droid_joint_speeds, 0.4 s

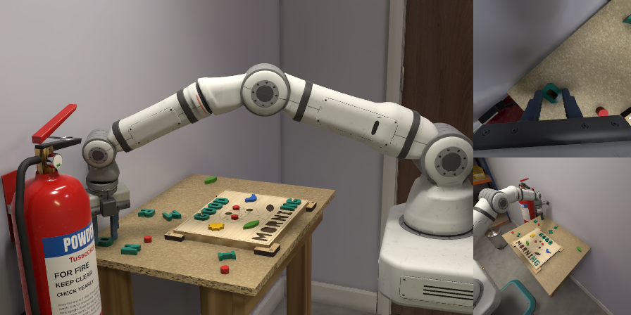R joints -16 63 51 -10 61 62, 787 177 22, 13 -11 -98, -66 -75 0, 34. Torso joints 502. Base. Camera 92 1282 579, 30 -91 -29, -95 -31 -3

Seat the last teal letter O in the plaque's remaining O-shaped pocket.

[0.00, -0.18, 0.20, 0.00, -0.01, 0.01, 1.00, 0.000, 0.000, 0.000, 0.000]
